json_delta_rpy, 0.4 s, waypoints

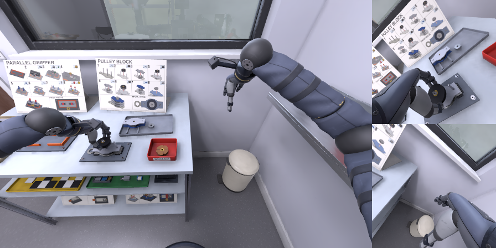R 619 -112 203, 0 0 -100, 100 0 0, 96, tips 15 -12 123, 21 106 124, 4 106 125, -13 107 122, -28 104 102. L 457 389 74, 0 0 -100, -99 -12 0, 47, tips 15 -15 124, 24 -77 125, 6 -76 125, -10 -43 56, -22 -42 51. Base. Camera 134 9 489, 74 8 -66, 11 -99 0

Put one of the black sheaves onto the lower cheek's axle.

{"right": {"position": {"x": 0.1, "y": -0.2, "z": -0.1}}, "left": {"position": {"x": -0.4, "y": 0.2, "z": -24.3}, "grip": 0.33, "thumb": {"thumb_x": 1.0, "thumb_y": -25.9, "thumb_z": -5.0}, "index": {"index_x": -1.1, "index_y": 13.4, "index_z": -2.0}, "middle": {"middle_x": 0.0, "middle_y": 12.2, "middle_z": -3.0}, "ring": {"ring_x": -0.4, "ring_y": 0.5, "ring_z": -0.2}, "little": {"little_x": 0.5, "little_y": 0.4, "little_z": 0.3}}}
